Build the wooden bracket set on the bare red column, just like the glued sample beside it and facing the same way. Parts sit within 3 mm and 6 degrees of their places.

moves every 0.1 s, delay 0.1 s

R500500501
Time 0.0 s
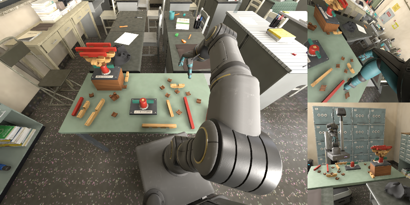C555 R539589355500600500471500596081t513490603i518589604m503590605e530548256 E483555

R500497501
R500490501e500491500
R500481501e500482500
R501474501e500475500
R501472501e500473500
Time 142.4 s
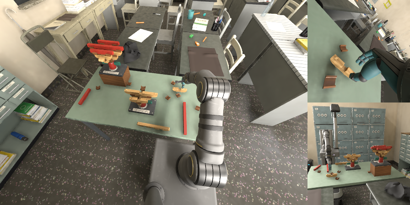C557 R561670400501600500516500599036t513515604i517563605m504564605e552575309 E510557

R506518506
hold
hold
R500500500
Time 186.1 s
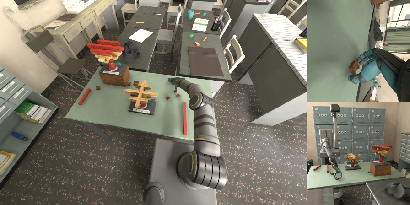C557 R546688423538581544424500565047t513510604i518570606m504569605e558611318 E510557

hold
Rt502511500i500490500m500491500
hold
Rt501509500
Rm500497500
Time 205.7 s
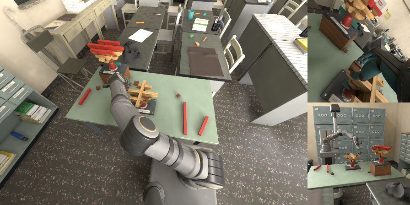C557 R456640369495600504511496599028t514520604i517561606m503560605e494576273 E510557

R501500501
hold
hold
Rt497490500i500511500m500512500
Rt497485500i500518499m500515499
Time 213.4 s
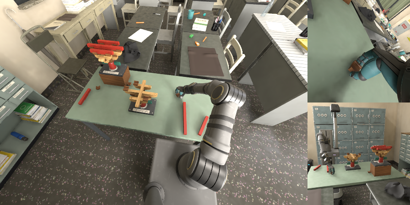C557 R553685388500600500460500591028t514519605i518560605m503560605e570584309 E510557

R493466497
R491468496
R493477496
hold
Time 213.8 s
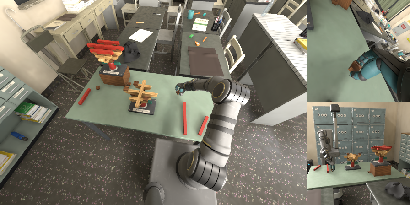C557 R551675387500600500460500591028t514519605i518560605m503560605e567576306 E510557

R499496499
hold
hold
R492486497500503500500
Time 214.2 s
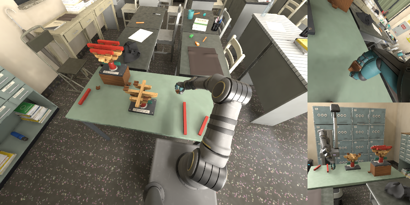C557 R550672387500600500460500591028t514519605i518560605m503560605e565574305 E510557

R482471493500506500500
R470458488500509500500
R461453484500511500500
R455453481500512500500
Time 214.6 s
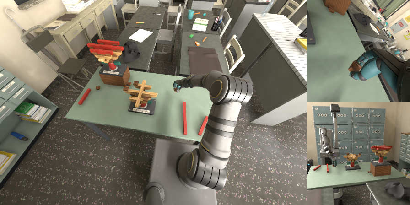C557 R543663384500600500466500594028t514519605i518560605m503560605e560567302 E510557

R450454479500513500500
R447457478500513500500
R445460478500513500500
R443464477500513500500
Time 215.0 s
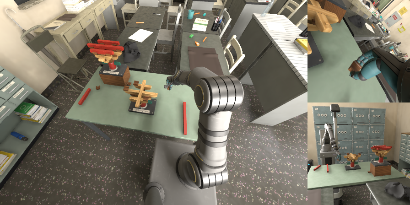C557 R529650378500600500479500598028t514519605i518560605m503559605e541556290 E510557

R442467476500513500500
R440471475500513500500e448501458
R439473475500513500500
R437477475500513499500
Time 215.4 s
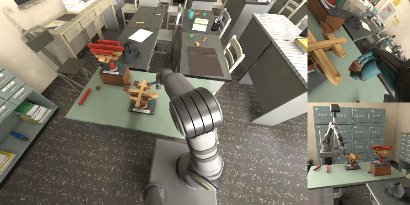C557 R507637369499600500495500600028t514519605i518560605m503559605e524553277 E510557

R436481474500513499500
R435487473500512499500
R435493473500510500500
R439502474
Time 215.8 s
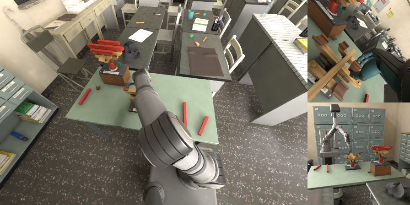C557 R486629361500600500509500600028t514519605i518560605m503559605e510556265 E510557

R445510476
R460517483
R475520489500500500500
R489515495
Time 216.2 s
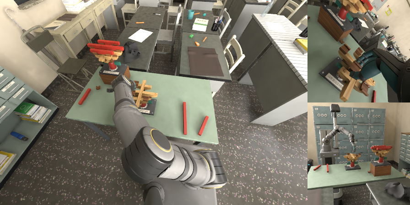C557 R470632354500600500513500599028t514519605i518560605m503559605e501563259 E510557

R496508498
hold
hold
hold
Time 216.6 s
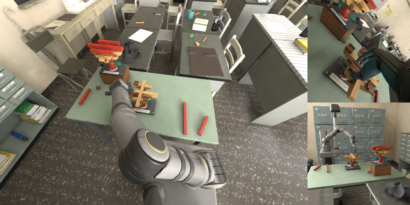C557 R467636353500600500513500599028t514519605i518560605m503559605e499565259 E510557

hold
hold
R502499501
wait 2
R502503501
R502506502
R502508501
R501508501
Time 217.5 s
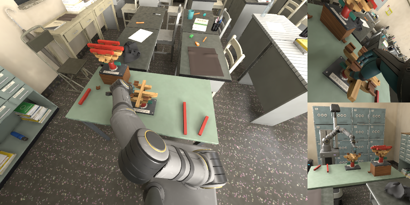C557 R467637353500600500513500599028t514519605i518560605m503559605e499565259 E510557

R501507501
R501507501
hold
hold
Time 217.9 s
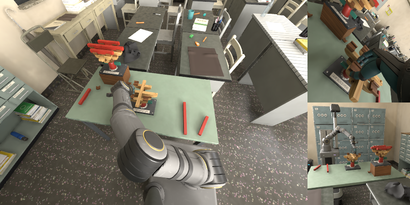C557 R467640353500600500513500599028t514519605i518560605m503559605e498566260 E510557

hold
hold
Rt497489500i500513500m500513500
Rt497483499i500517499m500515499
Rt497482499i499517499m500515499
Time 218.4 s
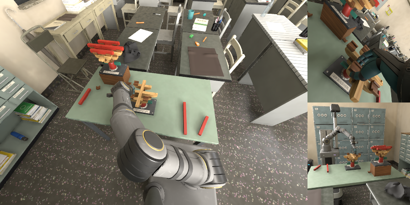C557 R467640353500600500513500599030t514519605i518562605m503562605e498566260 E510557

Rt498492499i500506499m500505499
Rt500502500i500497500m500498500
Rt500506501i500494501m500496501
Ri500495501m500496501
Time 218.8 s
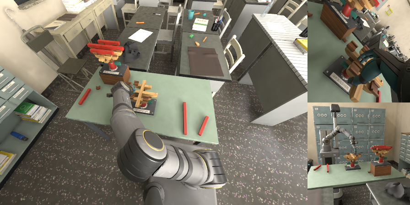C557 R467640353500600500513500599055t511506604i518574604m503573604e498566260 E510557

Rt500503500
hold
Rt500501500
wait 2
R502491501t502499500
R504483502
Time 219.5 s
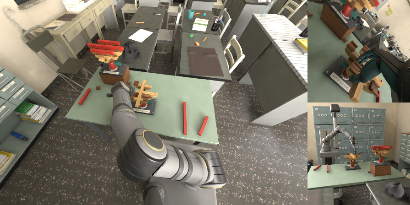C557 R467640353500600500513500599048t511510605i517570605m503570605e498566260 E510557

R513475506
R525472511500501501500
R538472517
R548475521500502502500
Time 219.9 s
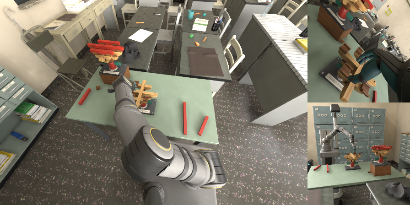C557 R472632355500600500513500599049t513509605i517570605m503570605e501563260 E510557

R554479524
R556484526501502502500
R554490526e519489516
R549496524
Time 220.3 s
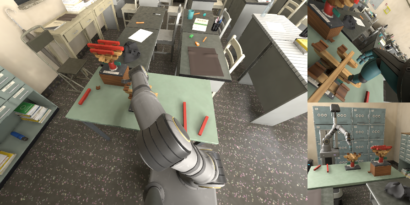C557 R489625364498600501515500599049t513509605i517570605m503570605e509556264 E510557

R539502519500501501500
R528505514
R516505508
hold
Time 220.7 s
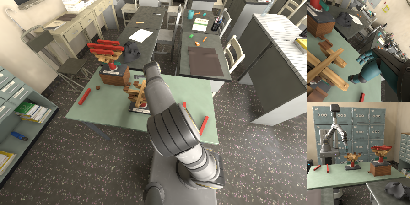C557 R501628369497600501517500599049t513509605i517570605m503570605e513556268 E510557

hold
hold
hold
R501500501 B500504500
B500512500
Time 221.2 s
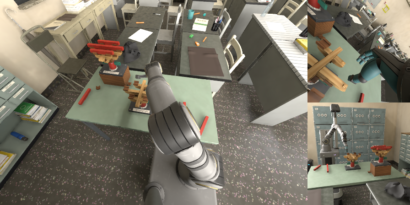C557 R502629369497600501517500599049t513509605i517570605m503570605e513556269 E510557

B500522500
B500531501
B500538501
B500546501
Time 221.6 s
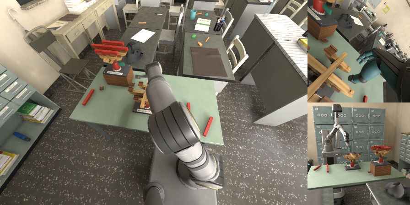C557 R497628371496600501518500598049t513509605i517570605m503570605e510556271 E510557

B499553500
B499559501
B499563501
B500567501
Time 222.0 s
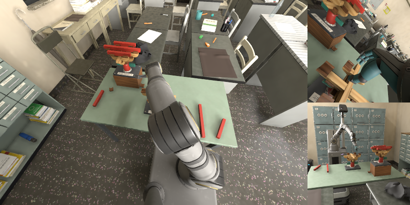C557 R499624368496600501517500599049t513509605i517570605m503570605e514552268 E510557

B500570501
B500572501
B499572501
B499571501
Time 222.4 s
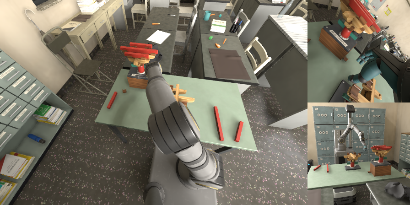C557 R492626372497600501518500598049t513509605i517570605m503570605e507554271 E510557

B500569501
B500566501
B500562501
B499557500
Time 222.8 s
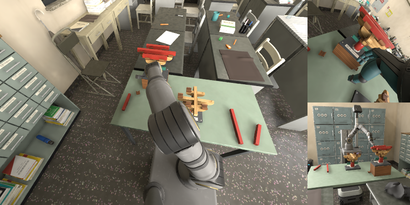C556 R499625373497600501518500598049t513509605i517570605m503570605e513553272 E510557

B499551500
B500544501
B500536501
B500527500
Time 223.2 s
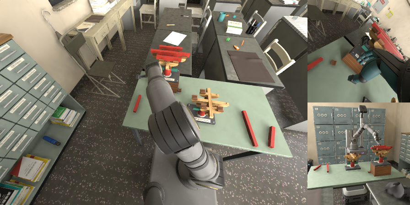C557 R499628372497600501518500598049t513509605i517570605m503570605e512556272 E510557

B500518500
B500510500
hold
hold
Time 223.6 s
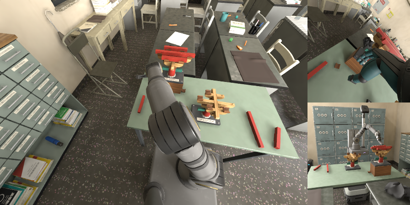C557 R499630368497600501519500598049t513509605i517570605m503570605e510558267 E510557

hold
E489500
E465500
E435500
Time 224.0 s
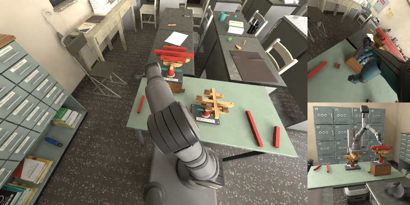C557 R498630368497600501518500598049t513509605i517570605m503570605e509558268 E509557

E414500
E413500
E435500
hold
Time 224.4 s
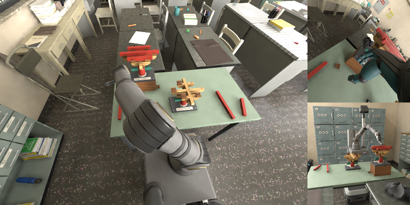C557 R456627366496600500487500599049t513509605i517570605m503570605e496554274 E490557

hold
hold
hold
hold
hold
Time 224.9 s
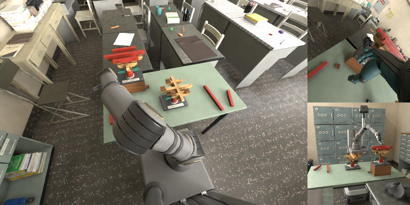C557 R442629359496600499475500597049t513509605i517570605m503570605e494556272 E485557

R510497504
R520495508
R537500514
R549509520499501501500
R557518525
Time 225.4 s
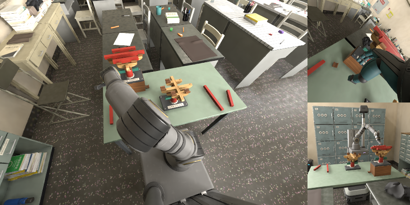C557 R447628361496600500474499597049t513509605i517570605m503570605e497554274 E485557

R559523529499502501500
R558527532500502501500
R557529535500502502500
R554531538
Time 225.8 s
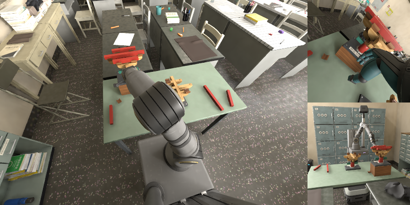C557 R466635369495600499476500597049t513509605i517570605m503570605e504551282 E485557

R552532541500501502500
R548533545500502501500
R544535548500502502500
R537537551500502502500
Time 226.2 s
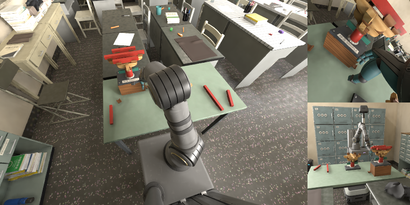C557 R483646382493600498477500597049t513509605i517570605m503570605e511553297 E485557

R529538554
R517540556500502502500
R505542555500502502500
R492545547
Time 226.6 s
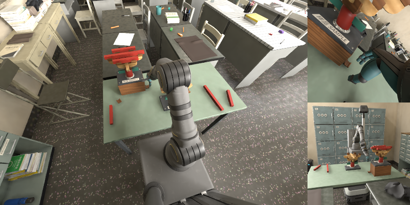C557 R493659400492600498479500598049t513509605i517570605m503570605e516563316 E485557

R483546537500501501500
R482541523
R486533512
R492521505
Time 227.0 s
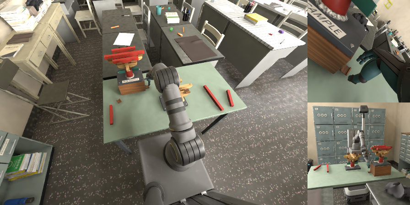C557 R489673413490599497481501598049t513509605i517570605m503570605e513580327 E485557

R496510501
hold
hold
hold
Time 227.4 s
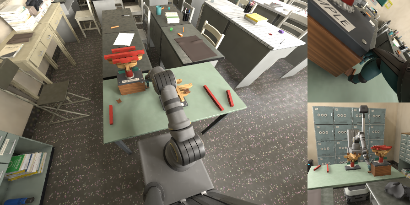C557 R487679414490599498481501598049t513509605i517570605m503570605e512585329 E485557

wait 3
R500500499
hold
hold
R500499500
hold
hold
R500505500
R500512501500500501500
R500518501
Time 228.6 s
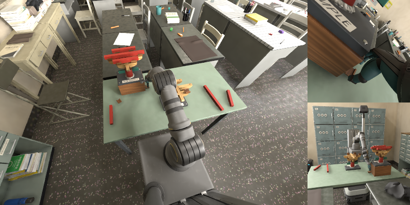C557 R487679414490600498481500598049t513509605i517570605m503570605e512585329 E485557

R501520500
R500517500
R500514500
R500509500
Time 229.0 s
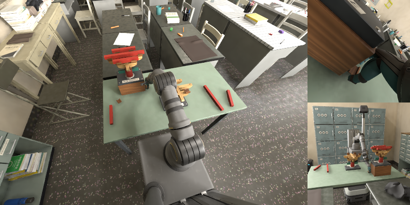C557 R487685414490599498481500598049t513509605i517570605m503570605e513589331 E485557

hold
hold
hold
Rt501506500i500494500m500493500
Rt501512500i500490500m500490500
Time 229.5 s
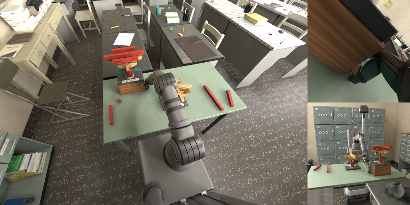C557 R487688414490599498481500598049t513509605i517570605m503570605e513591332 E485557

hold
hold
hold
Rt500504500i500498500m501498500
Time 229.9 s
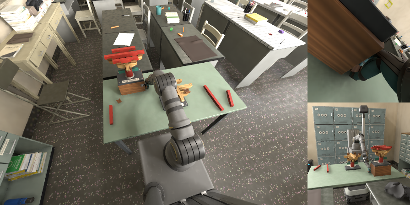C557 R487688414489599498481500598030t514518605i517561605m503561605e513591332 E485557

Rt501506499i501497499m501497499
Rt501508499i501495500
Rt501509498m501496498
Rt500510498i500494500
Rt500511497i499494499m500496499
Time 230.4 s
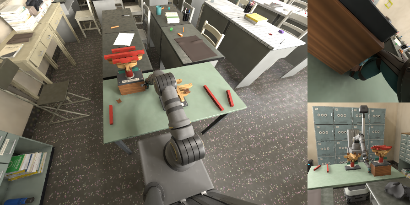C557 R487688414489599498481500598028t515520605i519560606m504560605e513590332 E485557

hold
hold
R501492500
R501483501500501500500
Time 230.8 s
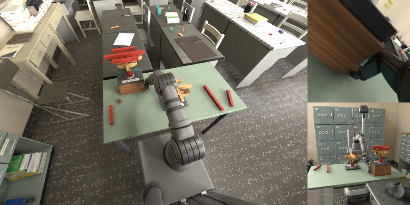C557 R487688414489599498481500598028t514520604i518560606m504560605e513590332 E485557

R506473503500506500500
R512469506500511500500
R517468507500514500500e479485486
R519470507500514500500
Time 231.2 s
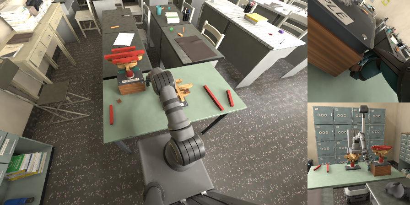C557 R489679416489599499488500599028t514520604i518560606m504560605e511586330 E485557

R515479505500510500500
hold
hold
hold
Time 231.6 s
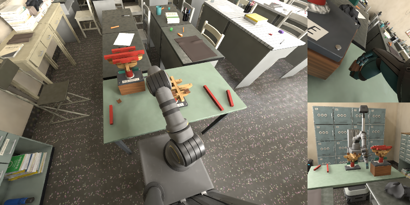C557 R493673417489599500499500600028t514520604i518560606m504560605e506583326 E485557

hold
hold
R508490502500505500500
R517481503500511500500
R526470503500517501500
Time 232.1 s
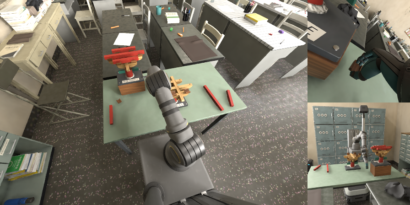C557 R495672418489599500502500600028t514520604i518560606m504560605e506583326 E485557

R532465503501520501500
R536461502501522501500
R538461499501522501500
R538461497501523501500
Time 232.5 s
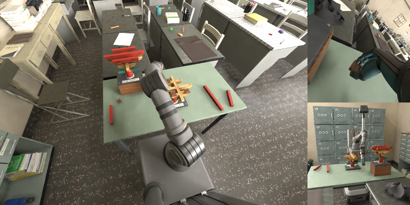C557 R505660419488599503525500597028t514520604i518560606m504560605e502579322 E485557

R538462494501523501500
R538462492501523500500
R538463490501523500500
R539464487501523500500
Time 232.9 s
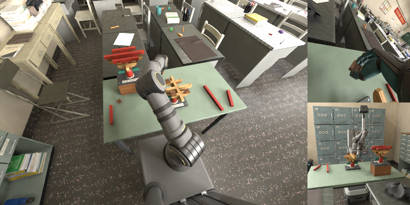C557 R518647417488599508549499587028t514520604i518560606m504560605e498575317 E485557

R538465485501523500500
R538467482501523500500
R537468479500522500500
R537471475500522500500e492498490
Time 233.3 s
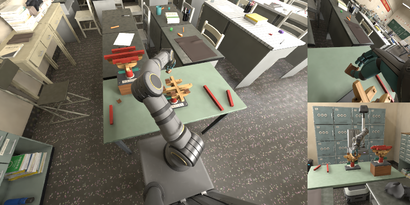C557 R531636412491599512571498571018t514526603i518557605m504558605e495573313 E485557

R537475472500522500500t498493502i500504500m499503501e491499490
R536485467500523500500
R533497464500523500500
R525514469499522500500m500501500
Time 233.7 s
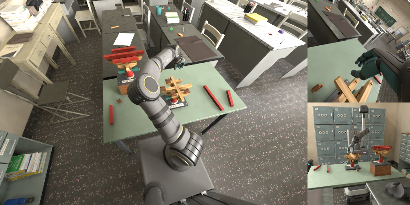C557 R543628402494599515587498550023t513523604i518559605m503559605e493572309 E485557

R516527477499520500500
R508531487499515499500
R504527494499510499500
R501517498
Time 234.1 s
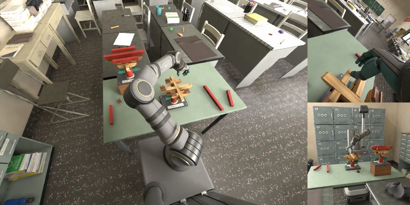C557 R548635394497599516595498530026t513521605i518559605m503560605e488576309 E485557

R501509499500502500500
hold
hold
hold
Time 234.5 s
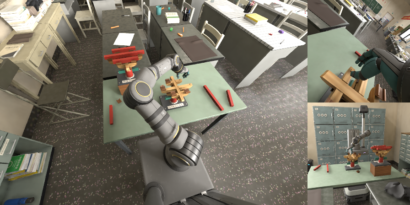C557 R549639394498599516596498527026t513521605i518559605m503560605e487579310 E485557

R498491500500496500500t500496500i500502500m500501500
R494482498499492500500t500490500i500507500m500507500
R482475494499487500500t500488500i500510500m500510500
R469475490498482500500m500508500
R456483486498479500500i500504500
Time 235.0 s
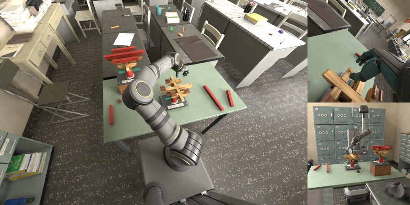C557 R546634393497599515594498534039t513514605i518566605m503566605e487575307 E485557

R449492483498477499500
R445501482498476499500e493485461
R444507483498476499500e495488463
R444511484498476499500e498490468
